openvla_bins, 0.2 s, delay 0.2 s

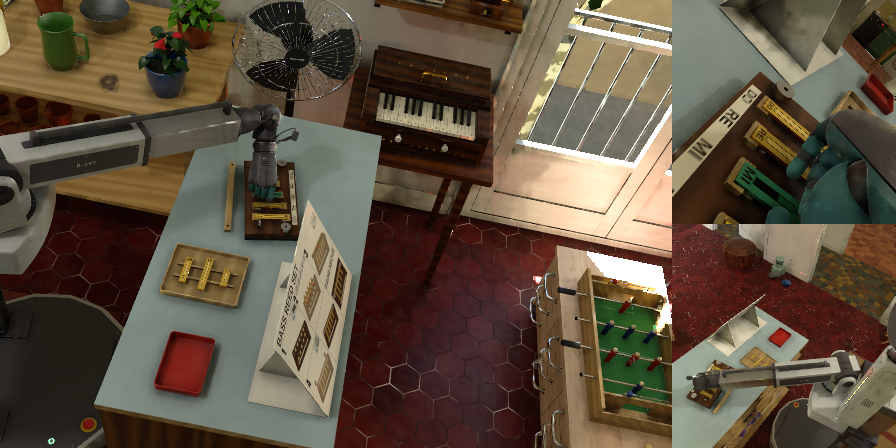R -195 -78 2084, -14 66 74, 9 75 -66, 11, tips 17 27 104, 17 70 105, 7 36 86, -9 31 79, -18 33 70. Base. Camera 1584, 14 -64 -75

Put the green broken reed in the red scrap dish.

128 126 128 137 128 130 24 128 129 128 128 128 128 128 128 128 128 128 128 128 128 128 128 128 128
